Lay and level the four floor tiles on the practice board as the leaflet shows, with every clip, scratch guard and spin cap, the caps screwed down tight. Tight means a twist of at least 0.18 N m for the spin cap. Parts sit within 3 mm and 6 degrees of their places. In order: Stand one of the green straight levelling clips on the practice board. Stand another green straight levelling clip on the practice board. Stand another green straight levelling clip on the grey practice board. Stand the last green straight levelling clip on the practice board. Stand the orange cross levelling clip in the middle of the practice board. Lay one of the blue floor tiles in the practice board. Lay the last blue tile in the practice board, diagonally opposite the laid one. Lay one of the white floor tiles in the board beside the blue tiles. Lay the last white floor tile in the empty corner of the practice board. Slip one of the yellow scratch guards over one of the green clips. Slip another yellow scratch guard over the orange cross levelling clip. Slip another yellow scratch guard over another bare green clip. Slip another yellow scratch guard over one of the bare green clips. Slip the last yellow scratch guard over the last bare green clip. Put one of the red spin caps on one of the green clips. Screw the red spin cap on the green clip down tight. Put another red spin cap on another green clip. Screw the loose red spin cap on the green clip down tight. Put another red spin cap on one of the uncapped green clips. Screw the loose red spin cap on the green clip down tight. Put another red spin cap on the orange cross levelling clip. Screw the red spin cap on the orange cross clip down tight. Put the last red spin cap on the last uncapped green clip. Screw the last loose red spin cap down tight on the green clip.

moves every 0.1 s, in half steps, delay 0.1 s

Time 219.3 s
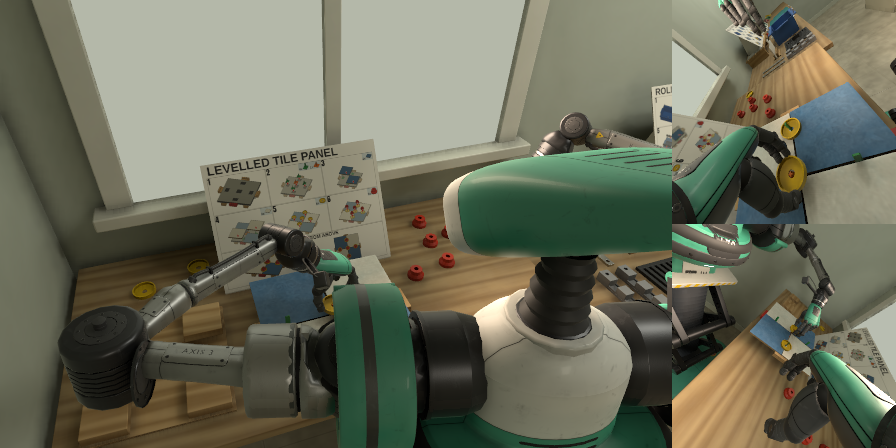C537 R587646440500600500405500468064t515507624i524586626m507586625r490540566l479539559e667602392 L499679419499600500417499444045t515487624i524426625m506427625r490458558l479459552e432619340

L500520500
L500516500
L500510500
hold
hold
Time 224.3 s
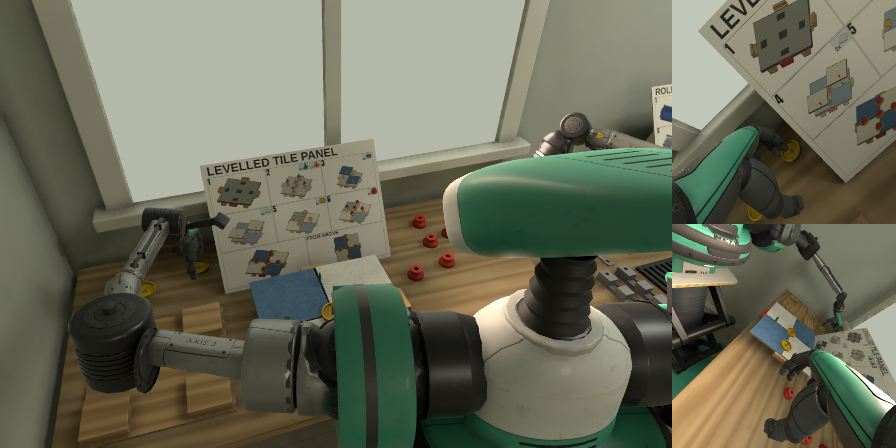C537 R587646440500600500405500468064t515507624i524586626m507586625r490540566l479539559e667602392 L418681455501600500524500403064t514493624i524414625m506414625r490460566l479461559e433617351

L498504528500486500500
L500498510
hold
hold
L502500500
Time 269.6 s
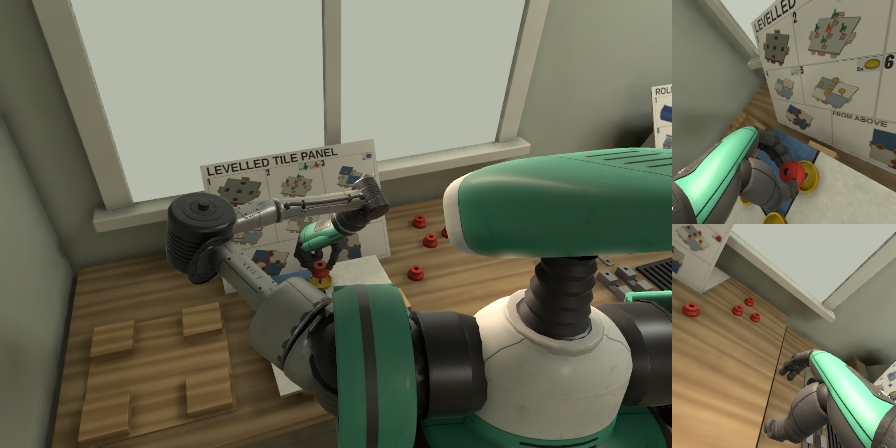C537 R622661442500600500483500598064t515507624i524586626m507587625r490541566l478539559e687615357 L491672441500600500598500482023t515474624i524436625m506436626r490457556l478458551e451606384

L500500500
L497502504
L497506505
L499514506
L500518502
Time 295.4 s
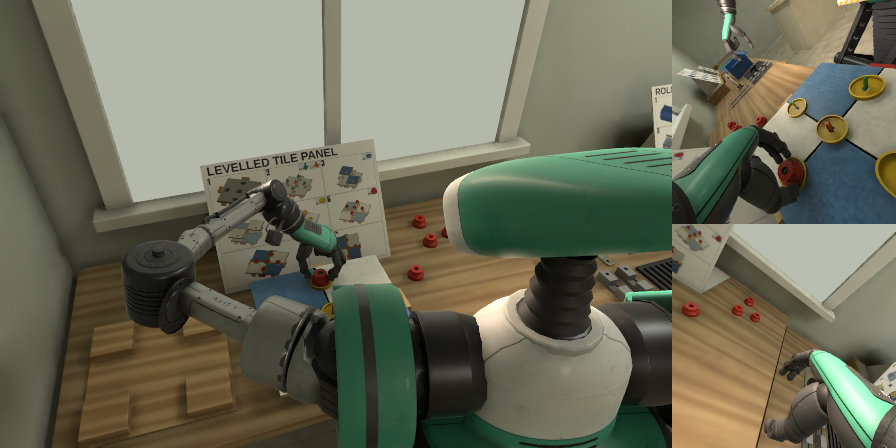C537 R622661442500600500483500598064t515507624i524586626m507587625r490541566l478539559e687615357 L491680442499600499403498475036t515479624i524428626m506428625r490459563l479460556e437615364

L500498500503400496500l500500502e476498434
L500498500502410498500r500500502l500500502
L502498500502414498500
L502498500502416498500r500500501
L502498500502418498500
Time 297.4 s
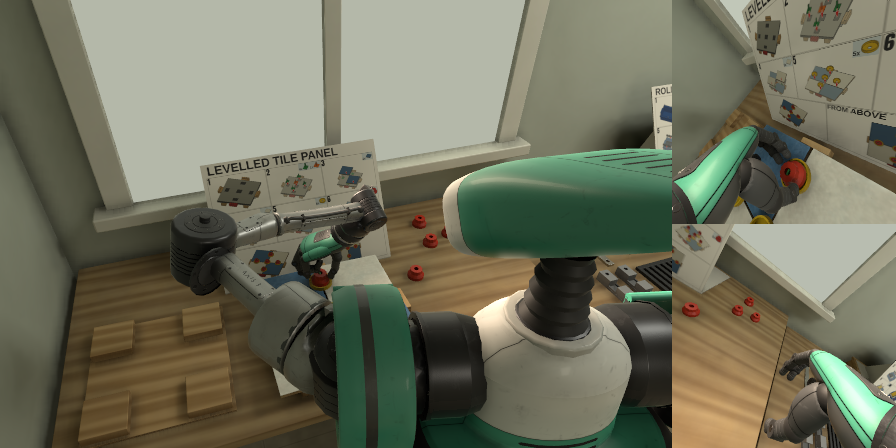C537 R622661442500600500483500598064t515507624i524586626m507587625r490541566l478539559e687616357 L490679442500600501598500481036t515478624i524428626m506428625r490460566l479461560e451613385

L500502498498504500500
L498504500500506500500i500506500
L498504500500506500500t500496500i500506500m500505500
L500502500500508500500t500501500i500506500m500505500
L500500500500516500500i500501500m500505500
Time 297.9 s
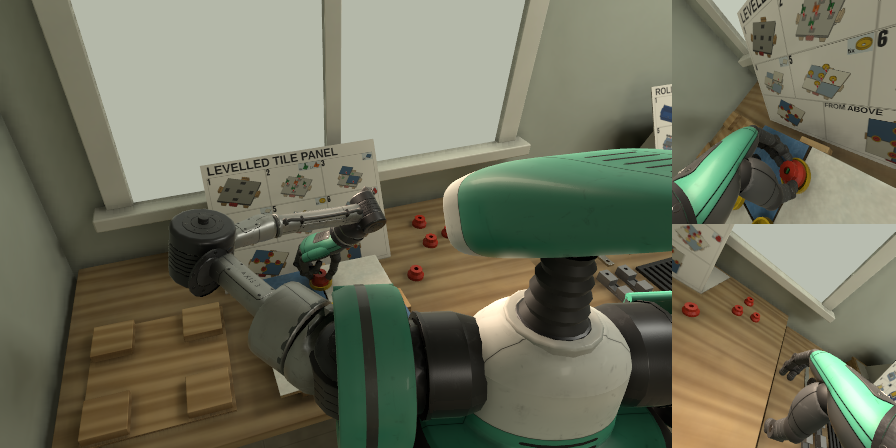C537 R622661442500600500483500598064t515507624i524586626m507587625r490541566l478539559e687616357 L490680442500600500597500476025t515475625i524435626m507435625r490460566l479461560e450613384

L500500500500552500500t500494499i499503499m500501499
L500502500500590502500t501486497i499505498m499502498r500500498l500500498e453492438
L500502500500610502500i499506498m499504498r500500497
L500500498500614500500t500487497i499507498m500506498l501500497
L500500498500614500500t500487497i499508498m500507498r500500497
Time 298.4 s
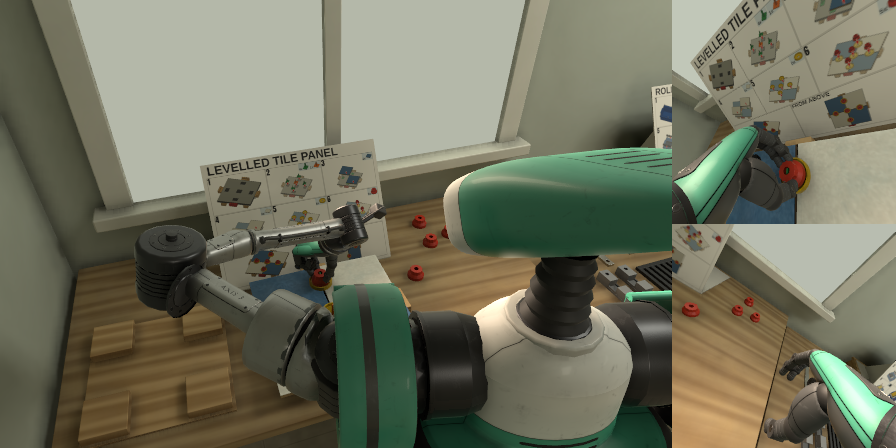C537 R622661442500600500483500598064t515507624i524586626m507587625r490541566l478539559e687615357 L490680442500600499555499416023t516473624i524436626m506435625r490460564l479461558e439613368

L500500498502612500500t500486497r500500497l501500497
L500502498500604500500t500485496i498509497m500508497r500500497
L500502498500596500500
L500502498500590498500t501484496i498510497m500509497r500500497l500499498e491498472
L498502498500586498500
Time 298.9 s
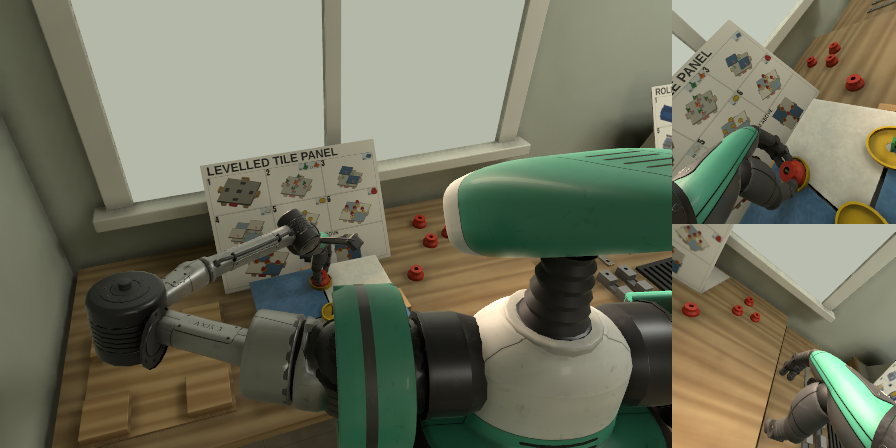C537 R622661442500600500483500598064t515507624i524586626m507587625r490541566l478539559e687615357 L491680442499600499467499406023t515473624i524436625m506434625r490460560l479461554e434616352

L498502498498582500500
L498504498498582500500r500499498l500499498
L498504498498584500500
L500504498498590500500
L501504496496600499500m499510496r499499499l500499499
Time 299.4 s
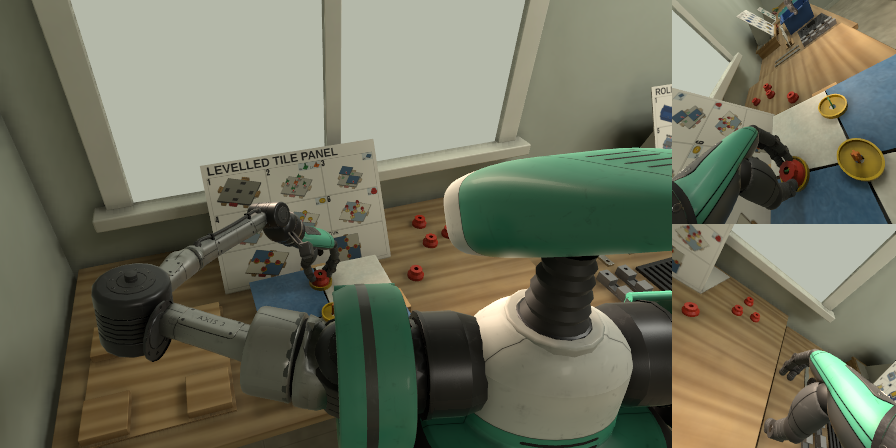C537 R622661442500600500483500598064t515507624i524586626m507587625r490541566l478539559e687615357 L491680442499600500411500455023t515473624i524436626m506434625r491459557l479459551e435616359

L499504496496610499500e535498580
L498504498498614502500
L498504498498614502500t501484495r500498499
L498504498498614502500e563500592
L498504498497614504500
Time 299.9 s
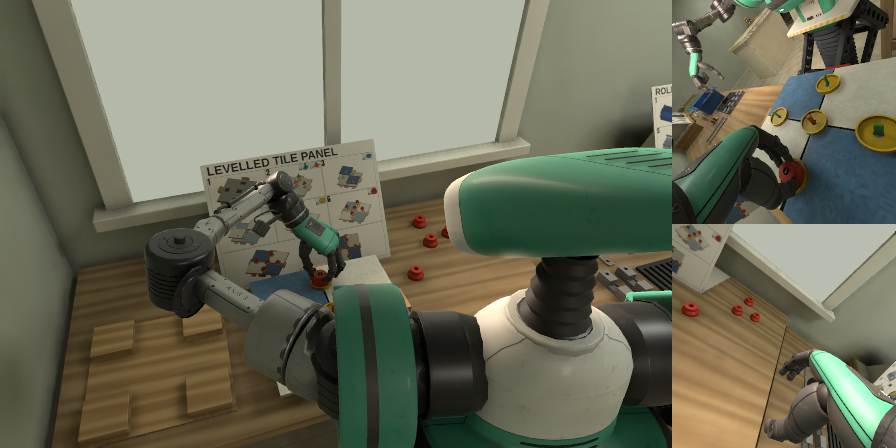C537 R622661442500600500483500598064t515507624i524586626m507587625r490541566l478539559e687615357 L491680442501600501414500551022t515473624i523436625m505435625r490457556l478458551e447616381

L498502498497614504500
L498502498497604504500e558496556
L498502500497564504500
L498502500m501508498
L498502498498504502500
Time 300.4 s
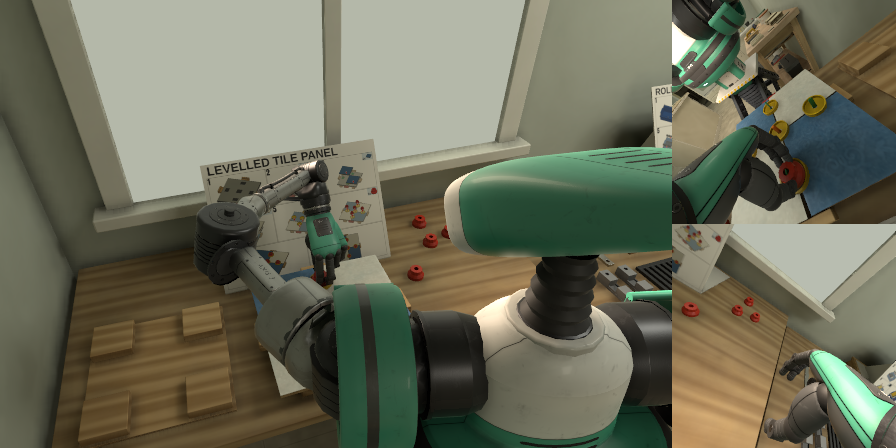C537 R622661442500600500483500598064t515507624i524586626m507587625r490541566l478539559e687615357 L491680442500600500466500594022t514474624i523437625m506435625r490457556l478458551e458615392

hold
hold
L500500500500500500500
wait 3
L498500500500496502500t502486497i499506498m499506498
L498500498502490502500t501494499i500502499m500502499
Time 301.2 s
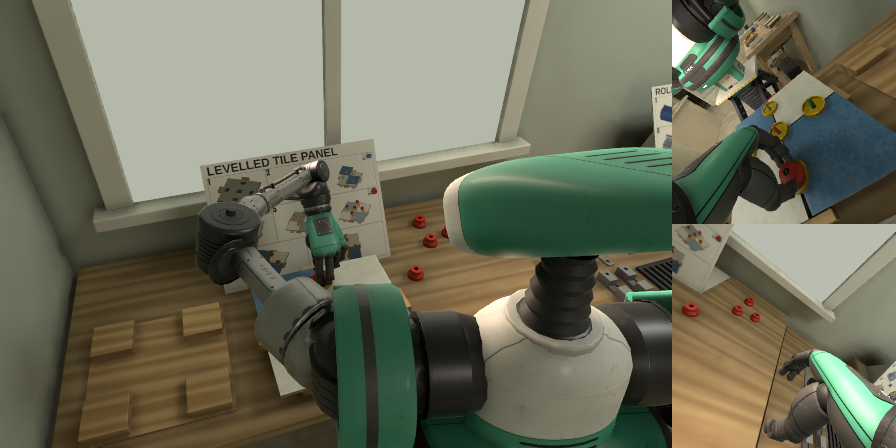C537 R622661442500600500483500598064t515507624i524586626m507587625r490541566l478539559e687615357 L491680442500600499467501594023t514474624i524437625m507435625r490457556l478458551e458615392

L498498498502478500500t500501500i500499500m500499500
L498494500500462500500t501501500
L498494500500432500500t501502500i500498500m500498500
L500496500502406498500t501502500i500497500m500497500e447498447
L500498500502392498500t501505500i500494500m500494500r500501501l500500501
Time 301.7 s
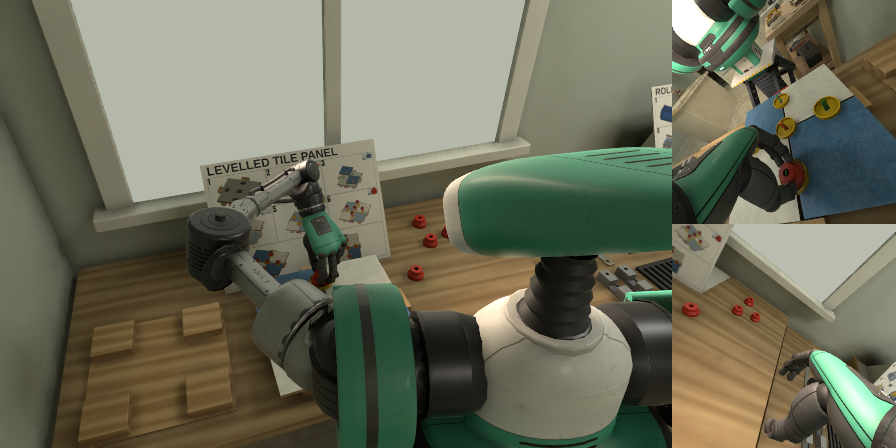C537 R622661442500600500483500598064t515507624i524586626m507587625r490541566l478539559e687615357 L491679442499600500433500575027t513476624i524435625m506433625r490457556l478458551e451616385

L500496500500390498500t501503500i500493500r500502504l500501504
L500496500501390496500t501501500l501503504e443498415
L500498500502388498500r500501506l501502505
L500498500502388498500l500500503
L500498500502392498500r500500504l500500503
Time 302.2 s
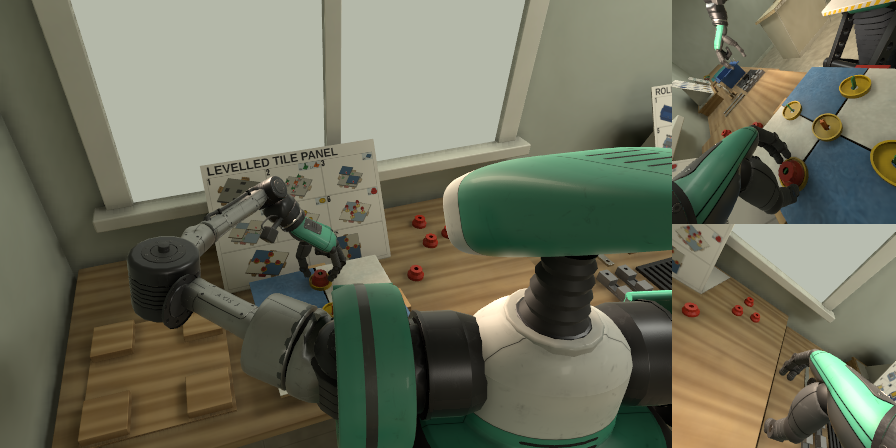C537 R622661442500600500483500598064t515507624i524586626m507587625r490541566l478539559e687615357 L491679442499600499401498484036t515479624i524428625m506428625r490459561l479461556e437615364

L500496502504400499500
L502498500504408499500r500500502l500500502
L502498500502414498500e490496467
L502498500502418498500r500501501
L502496500502418498500r500501501l501500501
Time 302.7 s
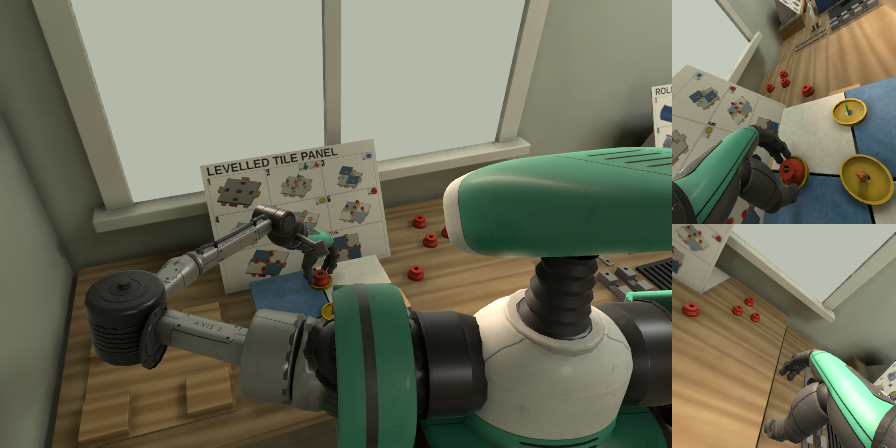C537 R622661442500600500483500598064t515507624i524586626m507587625r490541566l478539559e687615357 L491679442500600498447499415036t515479624i524428625m506428625r490459565l478461559e433615352

L500498500502414498500
L500498502502408500500
L500498502502402500500
L502498502502396500500
L500500500500392500500e540482594
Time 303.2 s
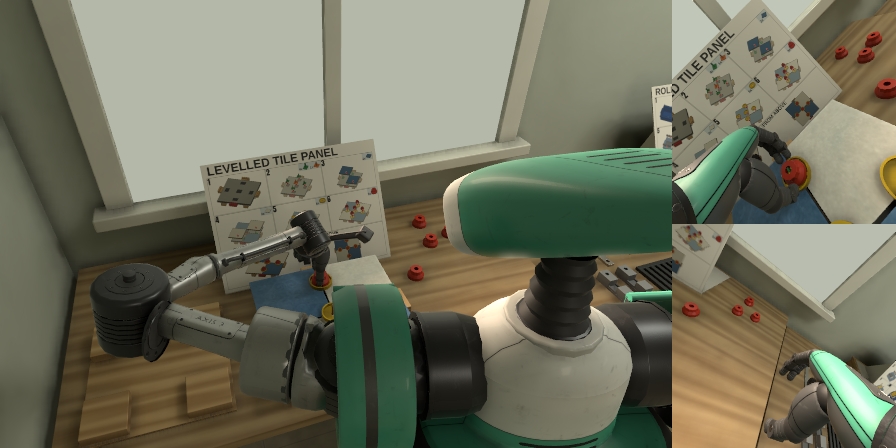C537 R622661442500600500483500598064t515507624i524586626m507587625r490541566l478539559e687615357 L490679442501600500526500404036t515479624i524428625m506428625r490460566l479461560e436614361

L500500500500388500500
L500498500498388500500
L500500498498388500500e564498590
L500500498498410502500
L502498498497452504500
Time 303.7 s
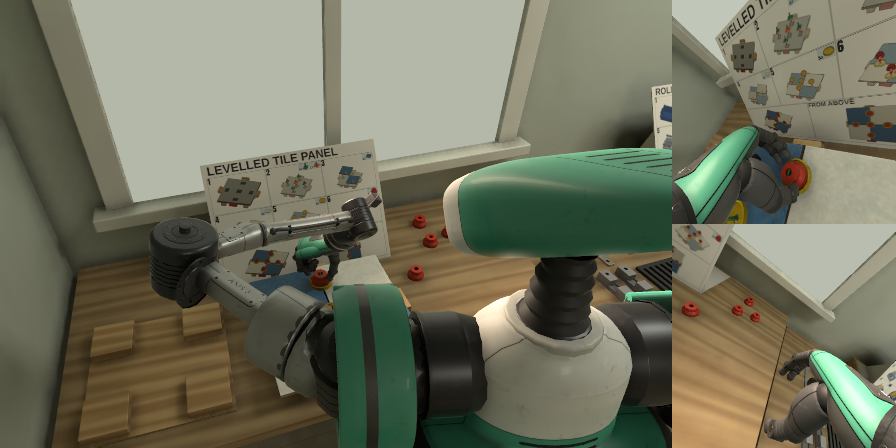C537 R622661442500600500483500598064t515507624i524586626m507587625r490541566l478539559e687616357 L490679442501600502595499469036t515479624i524428625m506428625r490460566l479461560e449612383

hold
L500500498498498500500
hold
Lt500495500i500505500m500505500
L498504500500504500500
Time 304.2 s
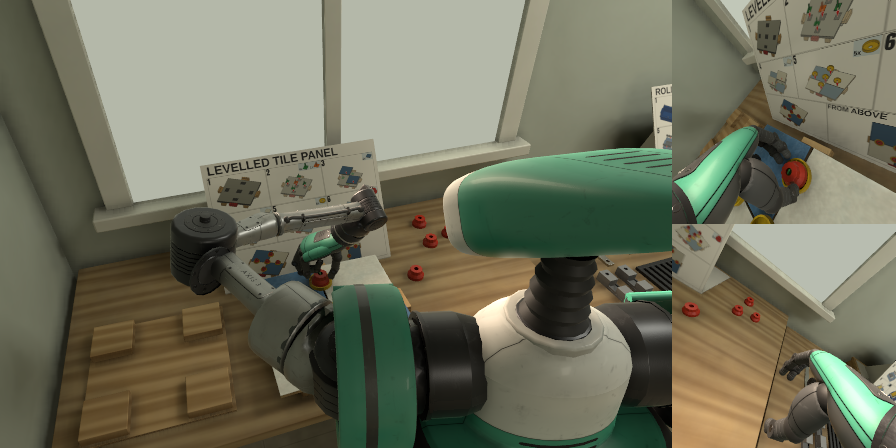C537 R622661442500600500483500598064t515507624i524586626m507587625r490541566l478539559e687616357 L490679442500600501598500482036t515479624i524428625m506428625r490460566l479461560e451613385

L498506500500506500500t500495500i500505500m500505500
L498508498500506500500t500496500i500505500m500505500
L500506500500506500500t500501500i500505500m500505500
L500504500500508500500i500501500m500505500
L500502500500528500500t501494499i499502499m500502499
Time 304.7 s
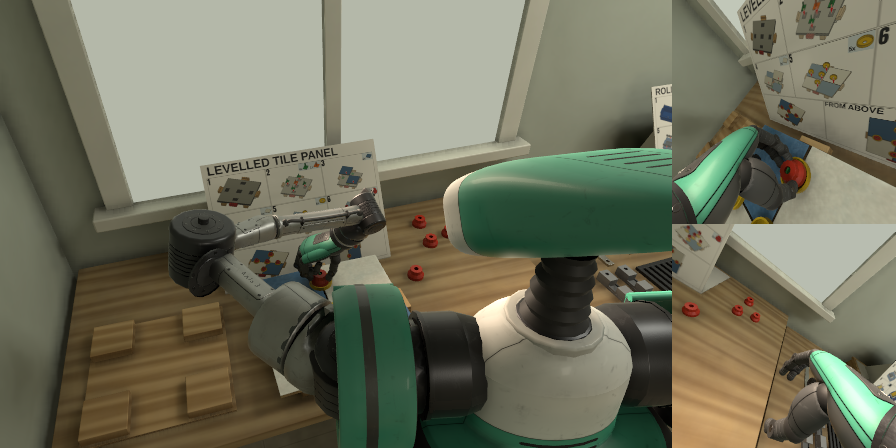C537 R622661442500600500483500598064t515507624i524586626m507587625r490541566l478539559e687616357 L490680442500600501597500477025t515476625i524435626m506436625r490460566l479461560e450613384

L500502500500568500500t501488498i499504499m500503499r500499498l500500498
L500502500500600500500t501490498i499503499m500502499e447496426
L500502500500612502500i500504499m500503499r500500497l500500497
L502502500500616502500t500491498m500504498r500500498
L502502498500616500500t500490498i499506499m500505498r500500498
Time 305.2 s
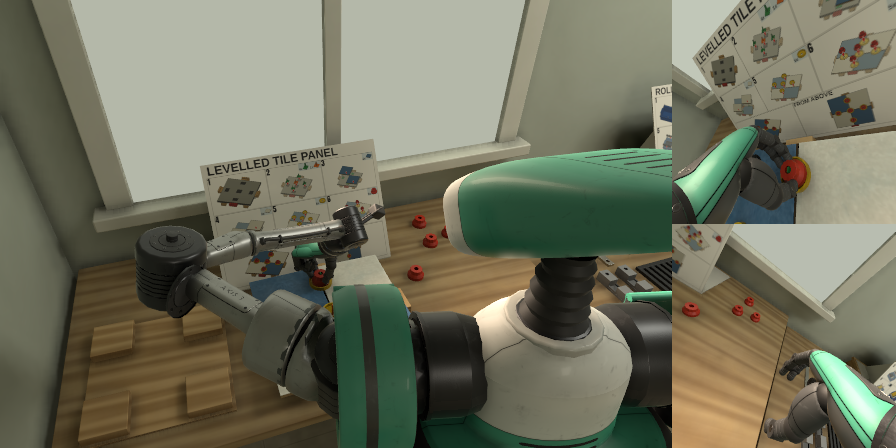C537 R622661442500600500483500598064t515507624i524586626m507587625r490541566l478539559e687616357 L490681442500600500557500418023t516473624i524435625m506436625r490460563l479461557e438614366

L502502498500610500500t500489497i499506498m500506498r500499498l500499498e466508414
L503502496500600500500
L503502496500592500500t500487497i499508498m500507498r500499498
L501504496498586498500t501487497m500508497
L501504496498582498500t501486496i499509497m500509496l500500499
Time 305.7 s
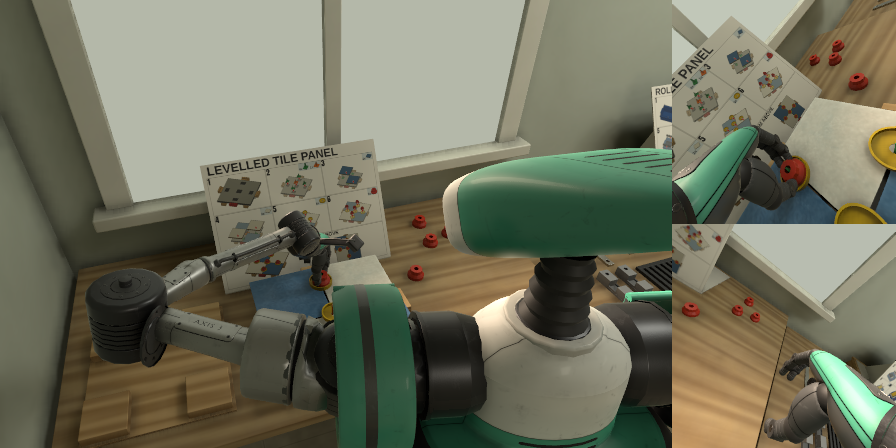C537 R622661442500600500483500598064t515507624i524586626m507587625r490541566l478539559e687616357 L490681442499600500470499405023t515472624i524434625m506435625r490459560l478460555e433616352

L501504496498582500500
L501504494498584500500t501484495i499510497m499511496r499500499l500500499
L499504494498586500500t502483495i498511497r499500498
L501504494498592500500t503481494l500499499e519496557
L501504494496604501500t503481494i498512497m500512496r500499499
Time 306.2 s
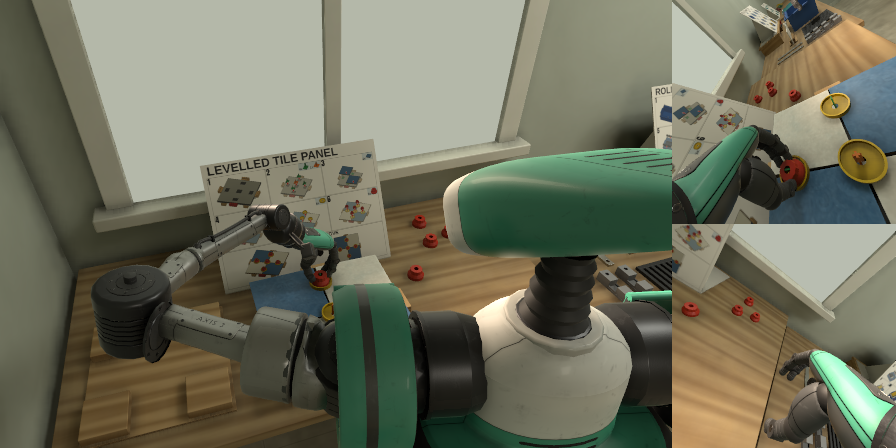C537 R622661442500600500483500598064t515507624i524586626m507587625r490541566l478539559e687615357 L491681442500600500413500451022t514472624i524435625m505435625r490458559l478459554e436616360

L499504494496612501500t503479494r500499499l501500499
L499506494496616501500t503479493i499513496m500513495r500499499l501500499e549502591
L497504493498616502500t504477493m500514495
L497504493498614502500t505476492i498513496r500500499
L495504493497614504500e564498576
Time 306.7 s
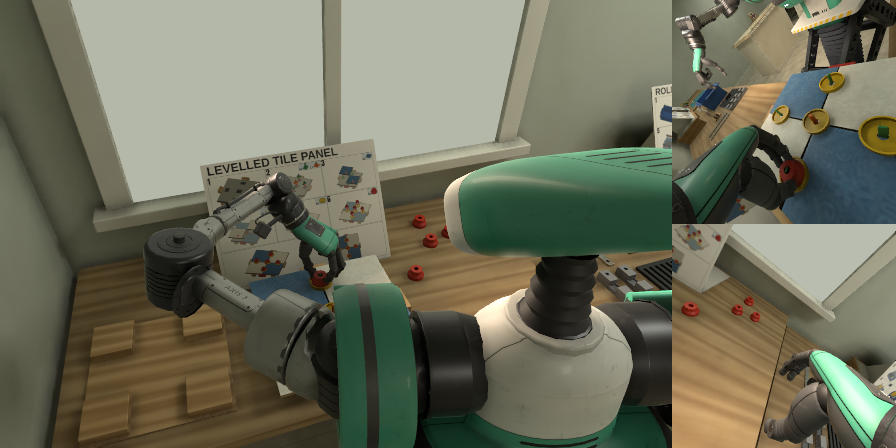C537 R622661442500600500483500598064t515507624i524586626m507587625r490541566l478539559e687616357 L491681442500600501412500548022t513472624i524436625m505435625r490457558l479459552e448616382

L495504495497614504500
L495504495497594504500t506475491m500514494r500499499l500499499
L495504495497550504500
L493502496499516504500
L493502496
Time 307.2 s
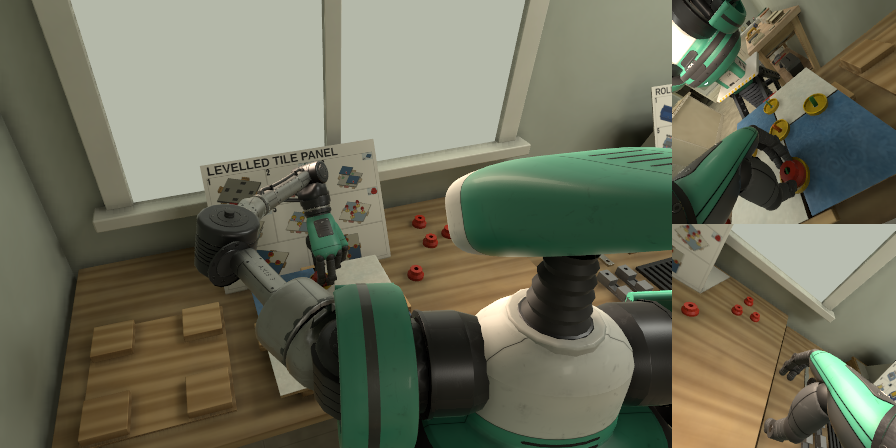C537 R622661442500600500483500598064t515507624i524586626m507587625r490541566l478539559e687615357 L491681442501600500466500594022t514473624i523436625m505437625r490457556l478458551e458616392

hold
hold
L495502497500496502500t503485496i499507498m500507498
L495500497500490502500t500499500i500501500m500501500
L495496497500478502500t500501500i500499500m500499500e491496494
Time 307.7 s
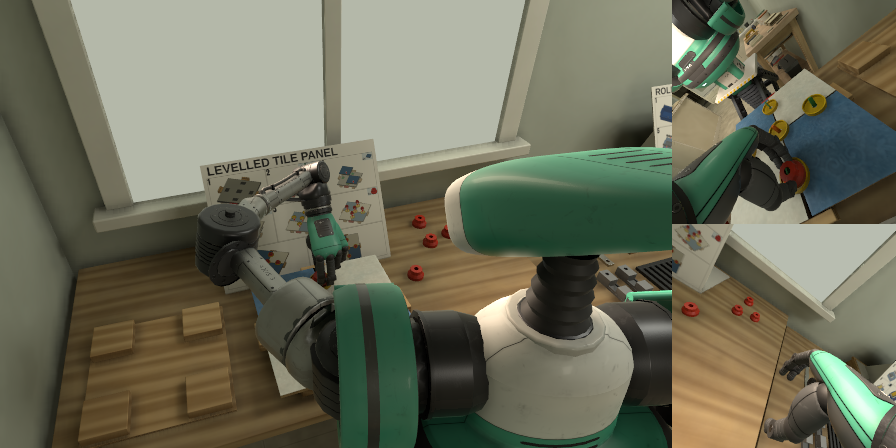C537 R622661442500600500483500598064t515507624i524586626m507587625r490541566l478539559e687615357 L491681442500600500464500593023t513474624i523436625m505437625r490457556l478458551e457616391

L495494497500462500500t501501500i500498500m500498500
L496494499500434500500t502501500i500497500m500497500
L500496500500408500500t501501500i500497500m500497500e453498452
L500496500500396498500t501504500i500494500m500494500r500501502l500501501
L500494500502392498500t501503500i501495500m501495500r500503504l501502505
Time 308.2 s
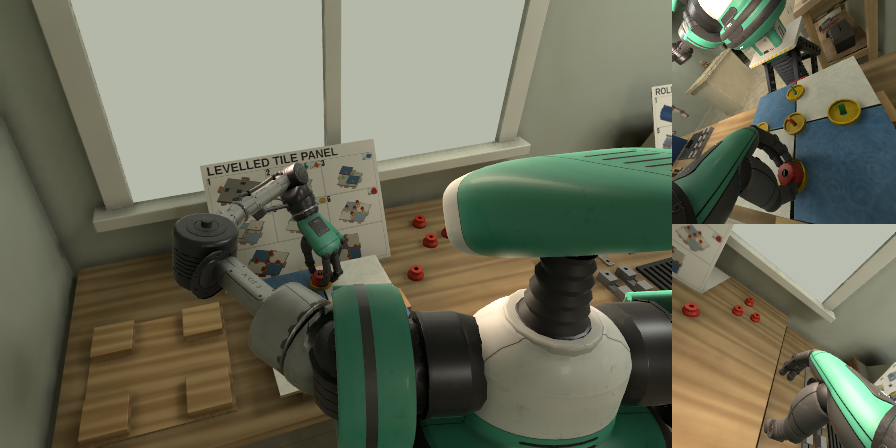C537 R622661442500600500483500598064t515507624i524586626m507587625r490541566l478539559e687615357 L491680442499600500416499554030t514477624i523432625m505432625r490457557l478458551e448615382

L500496500502392498500m501496500r500501503l500501503e443498417
L500496500503392496500r500501506l501502505
L500496500501392496500l500501504
L500496500501394496500r500501505e467496422
L502496500502400498500r500500502l500500502
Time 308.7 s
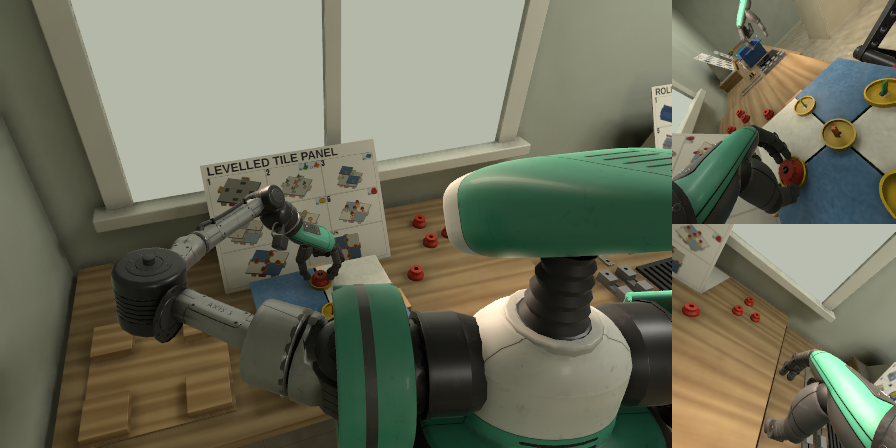C537 R622661442500600500483500598064t515507624i524586626m507587625r490541566l478539559e687615357 L490680442499600499408499462036t515479624i524428625m506428625r490459564l478461558e436615361

L502496500502408498500t500499500r500500502
L502496500502414498500r500500501
L502498500502416498500
L502498500502418498500
L500498500502414498500
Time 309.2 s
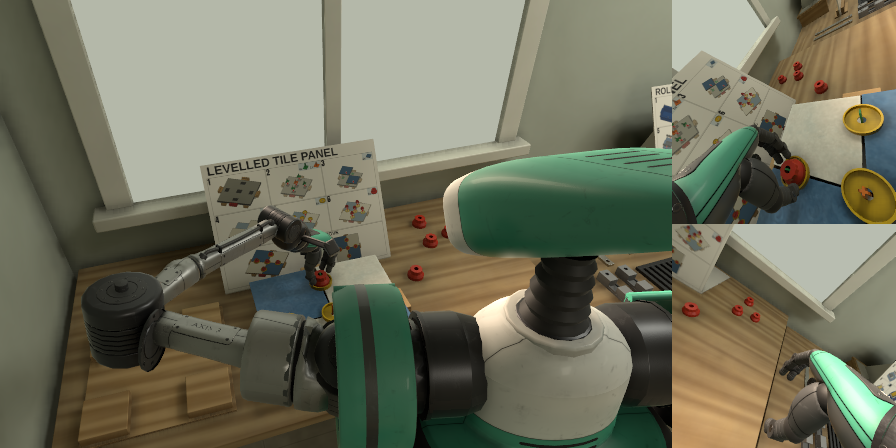C537 R622661442500600500483500598064t515507624i524586626m507587625r490541566l478539559e687615357 L491679442500600499462499407035t515478624i524428625m506428625r490460566l478461559e433615351

L500498502502410500500
L502498502502404500500
L502498502500398500500
L500500500500394500500
L500500500500392500500e546488597
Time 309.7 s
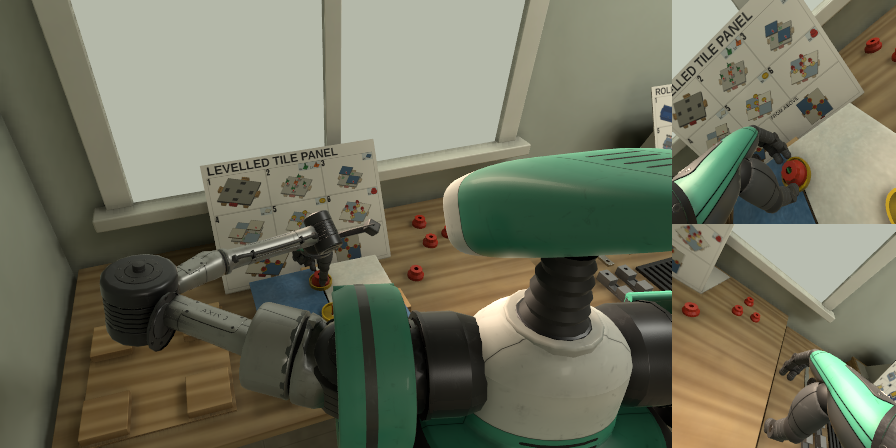C537 R622661442500600500483500598064t515507624i524586626m507587625r490541566l478539559e687615357 L490679442501600500547499412035t515478624i524428625m506428625r490460566l478461559e438614364

L500498500500418502500
L500498500500460502500
hold
L498500498498500502500
hold
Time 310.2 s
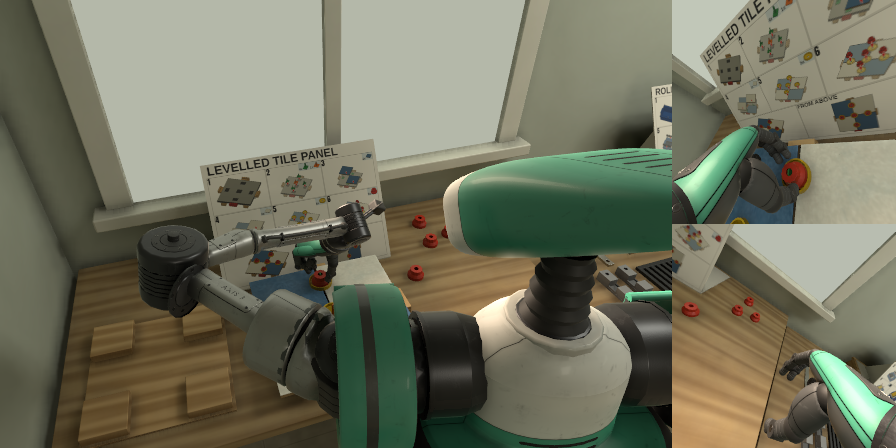C537 R622661442500600500483500598064t515507624i524586626m507587625r490541566l478539559e687616357 L490679442501600501576500435035t515478624i524428625m506428625r490460566l478461559e443613374

Lt500499500
L502502500500502500500t500495500i500505500m500504500
L502506500500504500500t500495500
L500508500500506500500t500495500i500505500m500504500
L500508500500506500500t500495500i500505500m500504500
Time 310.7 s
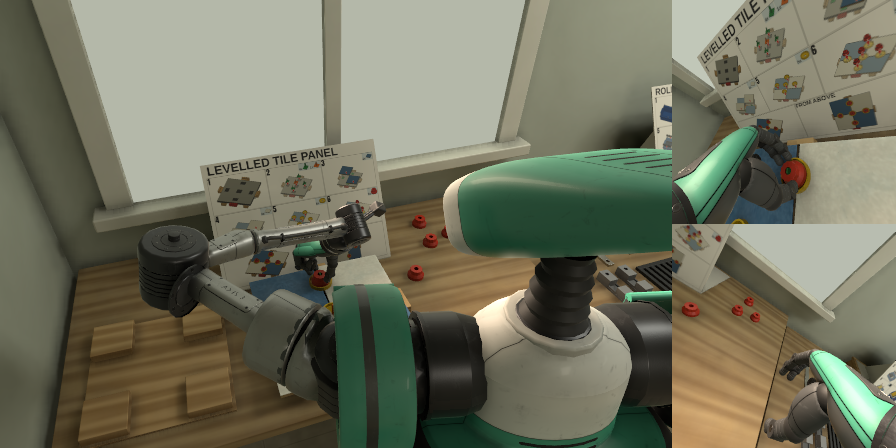C537 R622661442500600500483500598064t515507624i524586626m507587625r490541566l478539559e687616357 L490680442500600500574500433027t515474625i524433625m506432625r490460566l478461559e443613374

L500506500500506500500t500501500i500505500m500504500
L500502500500508500500t500501500i499500500m500504500
L500502500500524500500i500499499m500502500
L500502500500548500500t501486497i499505499m500503499r500500499l501500499
L500500498500564500500i499508499m500503499r500500497l501500497
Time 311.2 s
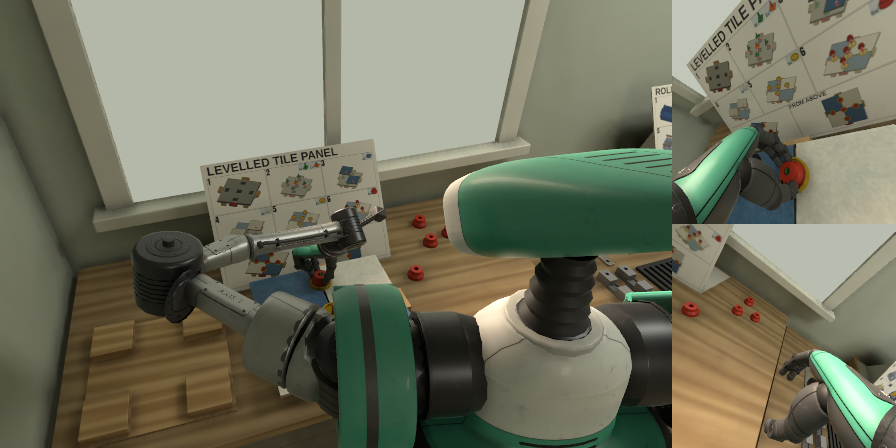C537 R622661442500600500483500598064t515507624i524586626m507587625r490541566l478539559e687616357 L490681442500600500560500420024t515474625i524434625m506436625r490460566l479461559e440614369

L500500498500568500500t501490498i499505499m500502499e475502442
L500502500500568500500t500491498i499506499m500504499r500500497
L500502500500568500500t500490497i499507498m500504498r500499498l500499499
L500500500500552500500t500488497m500505498r500499498l500499499
hold
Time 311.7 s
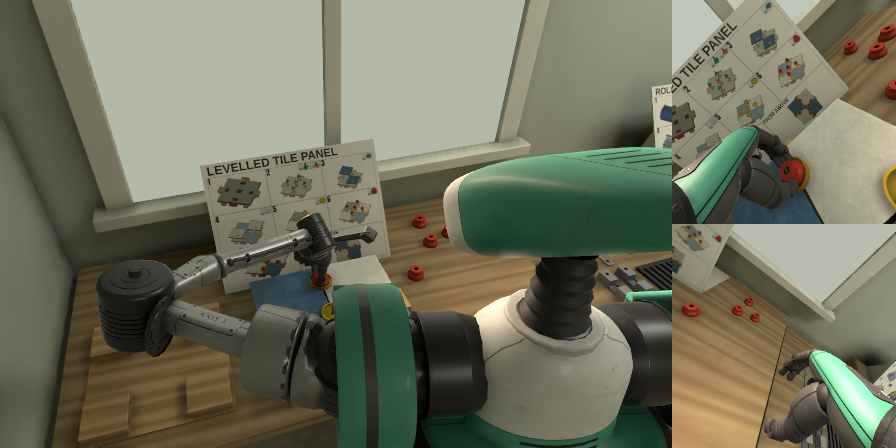C537 R622661442500600500483500598064t515507624i524586626m507587625r490541566l478539559e687615357 L491681442500600500507500400023t516473624i524435626m505435625r490459562l479460556e435616356

Lt500486497i499508498m500506498r500500498l500500499
hold
L500500498500502500500t500484496i499509498m500506498l500500499
Lt501483495i499510497m500507498r500499499l500500499
L500500500500504500500t501482494m500508497r500499498l500499498
L500502500500516500500t501481494i498511496
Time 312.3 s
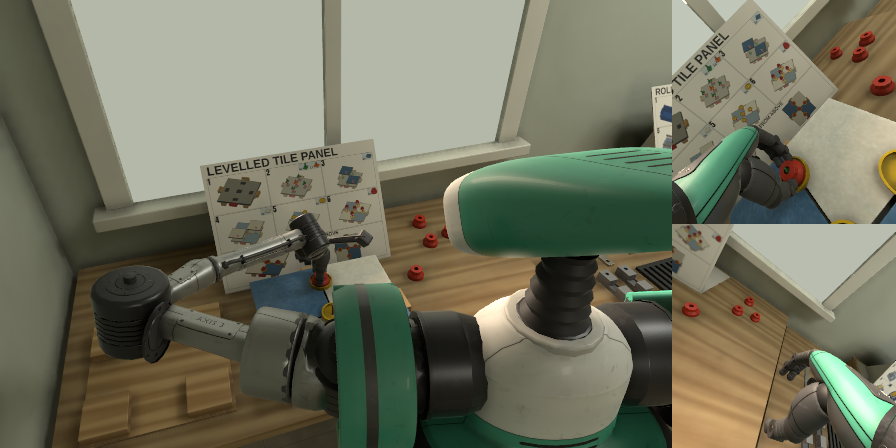C537 R622661442500600500483500598064t515507624i524586626m507587625r490541566l478539559e687615357 L491681442500600500504500400022t515472625i524435626m505435625r490459560l478460554e434616355

L500502500500530500500r500499498l500499498
L500502498498548500500i498510497r499499498l500499498
L500502498498562500500t501478493i498512496m501509496
L500502498498568500500t501477492m501510496
L500502498500562500500t502476492i498513496m500511496
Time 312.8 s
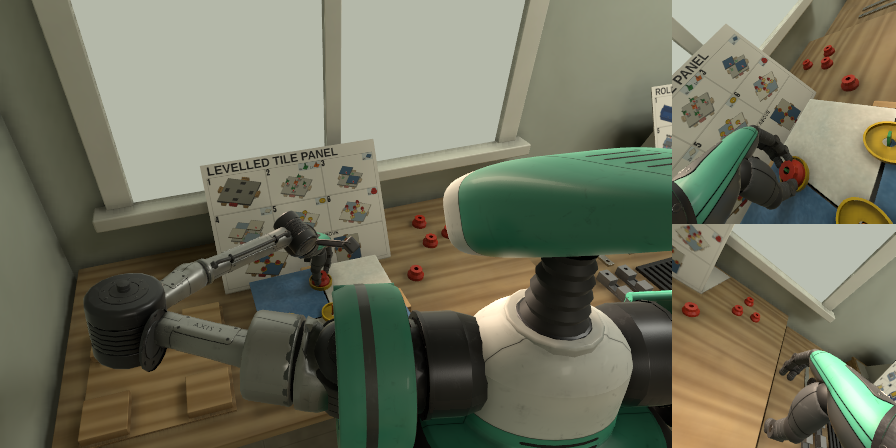C537 R622661442500600500483500598064t515507624i524586626m507587625r490541566l478539559e687615357 L491681442500600500466500406022t515472624i524436625m506435624r490457557l478458551e433616352

L500500500500538500500t502475491i498514496
Lt502474491m500512496
Li498514495r500499499
hold
hold
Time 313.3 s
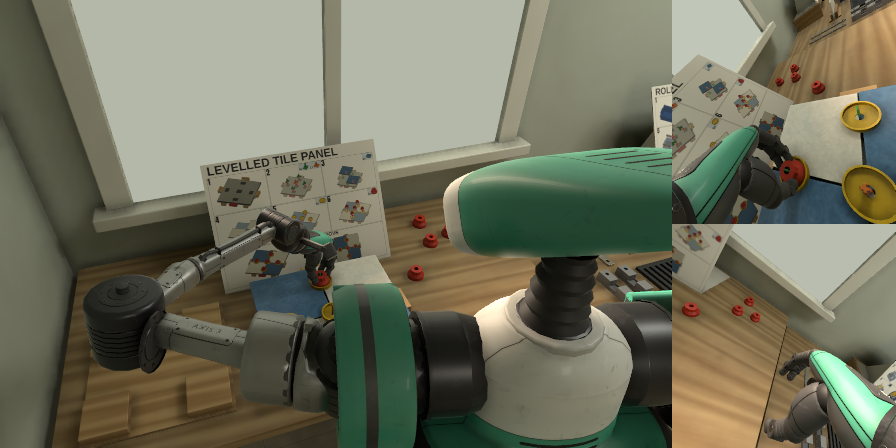C537 R622661442500600500483500598064t515507624i524586626m507587625r490541566l478539559e687615357 L491681442500600500446501416022t516472624i524436625m506435625r490457556l478458551e433617352

L500502498498514500500
L500502498498530502500
L500502498498546502500e504492519
L501502496498556500500
L501502496498562500500
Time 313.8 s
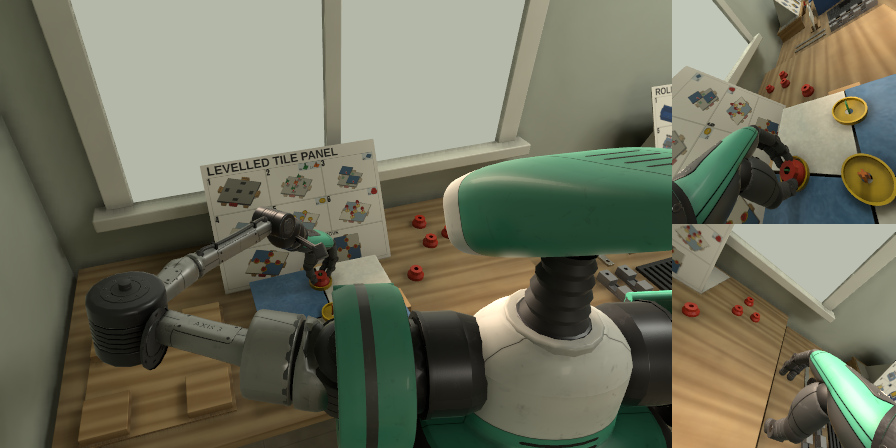C537 R622661442500600500483500598064t515507624i524586626m507587625r490541566l478539559e687615357 L491681442500600500427500432022t516472624i524436625m506436625r490457556l478458551e434616355

L501502496498558502500
L503502495498538502500t498474490i497515495
L503502495498516500500
Lt495473490m501509496
hold
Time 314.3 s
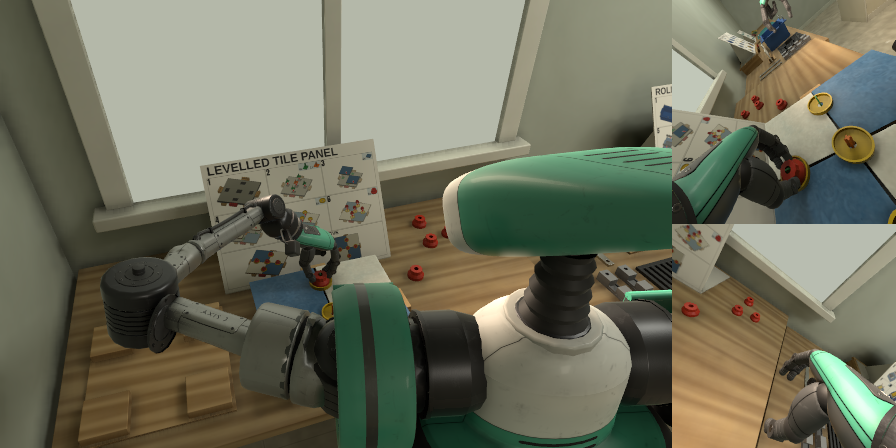C537 R622661442500600500483500598064t515507624i524586626m507587625r490541566l478539559e687615357 L491680443501600501409501458021t520472624i523435625m505437624r490457556l478458551e436616360

L501502494498504502500t494474491
L501502494498516502500
L501502496498530502500t493474490
L501502496498540502500
L501502494498542502500
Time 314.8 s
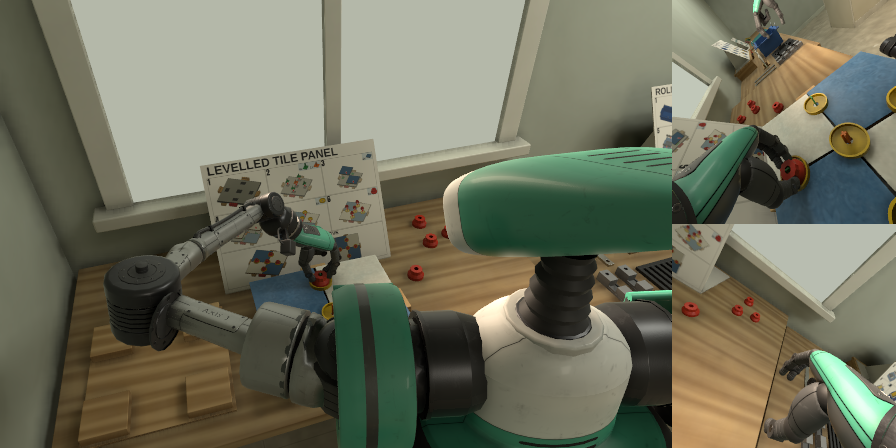C537 R622661442500600500483500598064t515507624i524586626m507587625r490541566l478539559e687615357 L491680443501600501404501471021t520472624i523435625m505437624r490457556l478458551e437616363

L501502494498528502500t491474490i499516495m501509497
L500502498498512502500
hold
hold
Lt490474490i498514495
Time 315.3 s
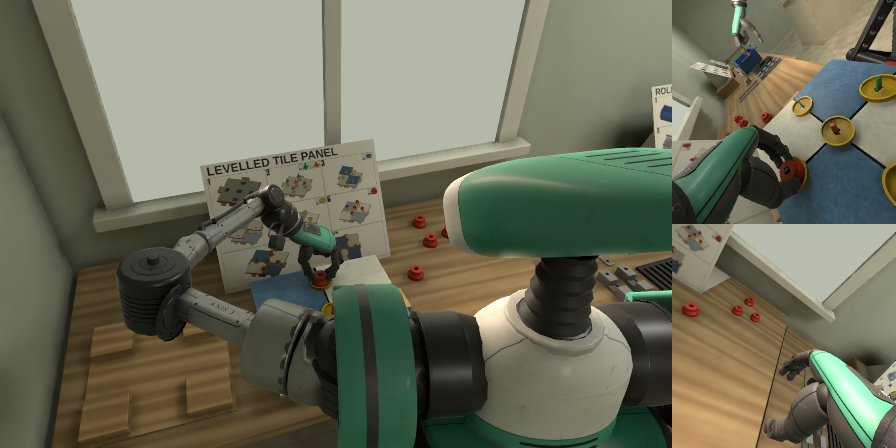C537 R622661442500600500483500598064t515507624i524586626m507587625r490541566l478539559e687615357 L491680442501600500401501486021t519472624i524436625m506437624r490457556l478458551e438617366

hold
L498504498500498502500t495487496i499507498m500504499
L498502498500488502500t501500500i500500501m500501500
L498502498498478502500t500501500i500499500m500499500e495492487
L498502500498470502500t500501500i500498500m500498500
L498488500500468500500t500501500i500498500m500498500
L498466500502472500500t500502500i500497500m500497500
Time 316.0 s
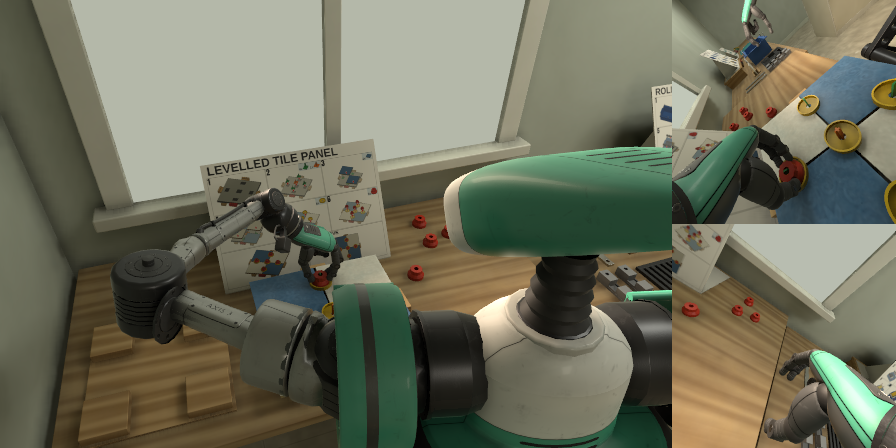C537 R622661442500600500483500598064t515507624i524586626m507587625r490541566l478539559e687615357 L491681442500600499405500469025t519474625i524434626m506434624r490457556l478458551e436616362

L500446500502480500500t498508500i500492500m500491501r500502503l501502502
L500438500t497507500i500492500m501491501r500501503l500501503
L500450500t497505500i499494500m501494501r500502506l501502506
L500474500t497502500l500501504
hold
